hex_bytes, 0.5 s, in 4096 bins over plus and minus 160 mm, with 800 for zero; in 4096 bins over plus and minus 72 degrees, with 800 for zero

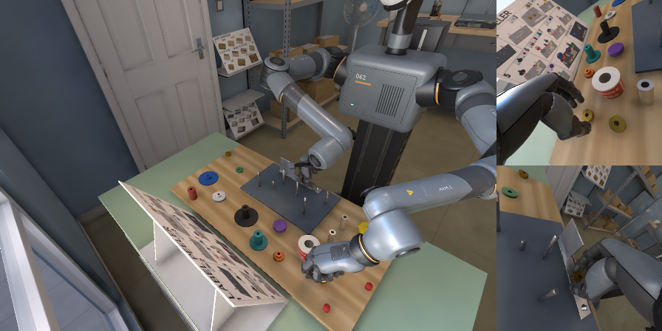R 165 616 652, -1 100 0, -1 0 100, 18, tips 17 30 123, 25 64 125, 6 65 124, -13 41 64. L 151 607 304, 0 100 1, 99 0 -12, 38, tips 17 -20 124, 26 -74 125, 6 -75 125, -13 -40 67. Base. Camera 662, -4 64 77, 100 6 0

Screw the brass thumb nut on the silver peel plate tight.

80B80C80A801808E18F718068407EE7FF7D07F18007CD7F07FF8017CA8008008008008008009A2800800800800800800800800800800800800800800800
